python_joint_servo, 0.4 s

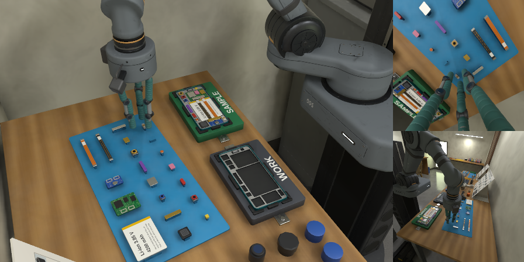R joints 45 -33 27 105 -14 57 57, 522 -179 38, -1 1 -100, 99 10 -1, 27. Torso joints 627. Base. Camera 698 519 648, -31 -67 -67, -91 42 0
arm.servo_j([0.777, -0.573, 0.479, 1.824, -0.250, 0.994, 0.991])
arm.gripper.move(0.027)
torso.move(0.627)
base.move(0.000, 0.000, 0.000)

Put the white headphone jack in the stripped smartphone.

arm.servo_j([0.775, -0.572, 0.501, 1.840, -0.239, 0.939, 1.029])
